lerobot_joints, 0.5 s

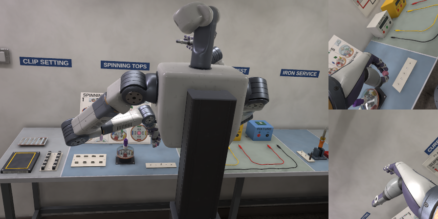R joints 51 16 -27 126 11 -66 119, 570 -32 1430, 50 86 11, 86 -51 8, 96, tips 15 -12 123, 21 106 124, 4 106 125, -13 107 122, -28 104 102. L joints 24 45 -61 132 16 -72 45, 385 93 921, 1 0 -100, -88 47 -1, 12, tips 15 -32 124, 24 -58 126, 6 -60 125, -10 -41 59, -21 -41 53. Torso joints 809. Base. Camera -884 260 1594, 92 -14 -35, -13 -99 8
{"right_j1.pos": 50.8, "right_j2.pos": 16.3, "right_j3.pos": -27.0, "right_j4.pos": 126.3, "right_j5.pos": 10.7, "right_j6.pos": -66.3, "right_j7.pos": 119.0, "right_grip.pos": 100, "right_thumb_x.pos": 14.9, "right_thumb_y.pos": -12.0, "right_thumb_z.pos": 123.1, "right_index_x.pos": 21.1, "right_index_y.pos": 105.6, "right_index_z.pos": 124.2, "right_middle_x.pos": 3.9, "right_middle_y.pos": 106.3, "right_middle_z.pos": 125.3, "right_ring_x.pos": -12.5, "right_ring_y.pos": 106.7, "right_ring_z.pos": 121.6, "right_little_x.pos": -28.1, "right_little_y.pos": 104.4, "right_little_z.pos": 102.2, "left_j1.pos": 23.7, "left_j2.pos": 44.6, "left_j3.pos": -61.1, "left_j4.pos": 131.7, "left_j5.pos": 16.3, "left_j6.pos": -71.8, "left_j7.pos": 44.8, "left_grip.pos": 12, "left_thumb_x.pos": 15.2, "left_thumb_y.pos": -32.0, "left_thumb_z.pos": 124.1, "left_index_x.pos": 24.4, "left_index_y.pos": -57.9, "left_index_z.pos": 125.8, "left_middle_x.pos": 6.4, "left_middle_y.pos": -59.8, "left_middle_z.pos": 125.1, "left_ring_x.pos": -9.6, "left_ring_y.pos": -41.3, "left_ring_z.pos": 58.8, "left_little_x.pos": -21.5, "left_little_y.pos": -40.9, "left_little_z.pos": 52.9, "t1.pos": 808.8, "forward.pos": 0.0, "left.pos": 0.0, "turn_left.pos": 0.0}

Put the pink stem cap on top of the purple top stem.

{"right_j1.pos": 50.8, "right_j2.pos": 16.3, "right_j3.pos": -27.0, "right_j4.pos": 126.3, "right_j5.pos": 10.7, "right_j6.pos": -66.3, "right_j7.pos": 119.0, "right_grip.pos": 100, "right_thumb_x.pos": 14.9, "right_thumb_y.pos": -12.0, "right_thumb_z.pos": 123.1, "right_index_x.pos": 21.1, "right_index_y.pos": 105.6, "right_index_z.pos": 124.2, "right_middle_x.pos": 3.9, "right_middle_y.pos": 106.3, "right_middle_z.pos": 125.3, "right_ring_x.pos": -12.6, "right_ring_y.pos": 106.7, "right_ring_z.pos": 121.6, "right_little_x.pos": -28.1, "right_little_y.pos": 104.3, "right_little_z.pos": 102.2, "left_j1.pos": 32.6, "left_j2.pos": 72.1, "left_j3.pos": -56.6, "left_j4.pos": 125.9, "left_j5.pos": 61.1, "left_j6.pos": -44.4, "left_j7.pos": 5.6, "left_grip.pos": 0, "left_thumb_x.pos": 16.1, "left_thumb_y.pos": -38.2, "left_thumb_z.pos": 122.2, "left_index_x.pos": 23.4, "left_index_y.pos": -54.0, "left_index_z.pos": 124.6, "left_middle_x.pos": 6.3, "left_middle_y.pos": -57.1, "left_middle_z.pos": 124.0, "left_ring_x.pos": -10.6, "left_ring_y.pos": -42.3, "left_ring_z.pos": 57.8, "left_little_x.pos": -21.2, "left_little_y.pos": -40.9, "left_little_z.pos": 52.9, "t1.pos": 808.7, "forward.pos": 0.0, "left.pos": 0.2, "turn_left.pos": 0.0}
